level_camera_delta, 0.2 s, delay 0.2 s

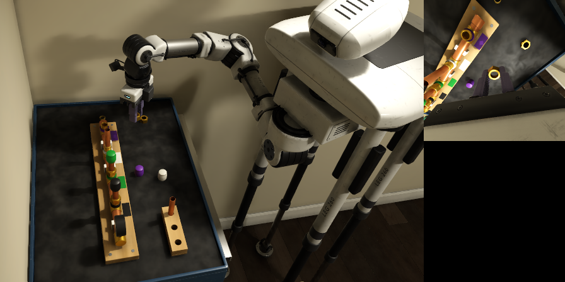R -102 812 929, 0 100 -1, 35 1 94, 23. Base. Camera 923, 11 69 72, 99 -15 0

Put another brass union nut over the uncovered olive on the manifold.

R467454450501467500477
